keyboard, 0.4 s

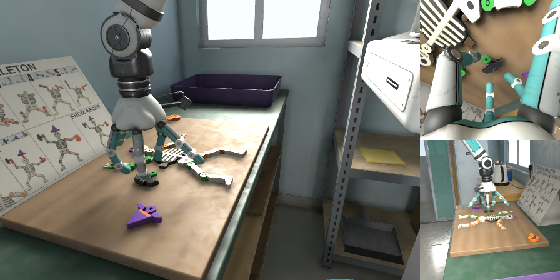R -147 259 490, 0 100 0, -47 0 -88, 64, tips 0 -40 147, 113 -37 129, 23 32 147, -24 33 147, -113 -36 129. Base. Camera 325, -1 39 92, 100 4 0

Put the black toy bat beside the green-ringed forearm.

> f15 s1 x5 thumb 0 4 -1 index -2 1 2 middle -2 -3 -1 ring 2 -3 -1 little 2 1 2
